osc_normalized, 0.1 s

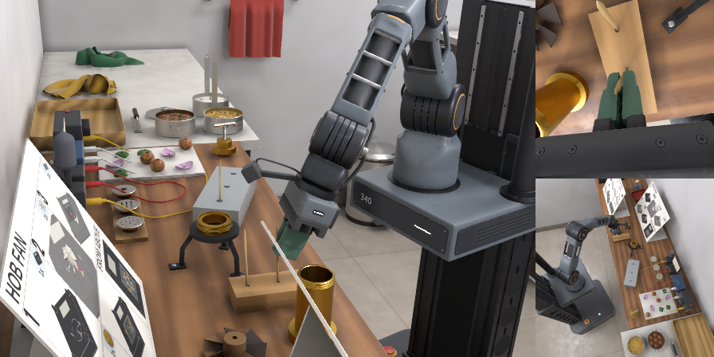R 565 191 90, 36 -13 -92, -37 -93 -2, 2. Base. Camera 1089 912 576, -52 -77 -38, -84 55 3

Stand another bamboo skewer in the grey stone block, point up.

[0.000, -0.006, 0.077, 0.000, 0.000, 0.000, 1.00, 0.000, 0.000, 0.000]
